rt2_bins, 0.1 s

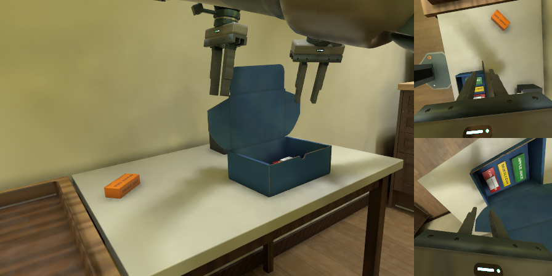R 609 -201 218, 34 -12 -93, 50 86 7, 38. L 670 62 259, -1 18 -98, 100 6 0, 38. Base. Camera 11 477 322, 85 -47 -24, -50 -86 -6

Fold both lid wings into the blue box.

0 130 125 134 130 131 114 180 128 128 128 128 128 128 179 128 128 128
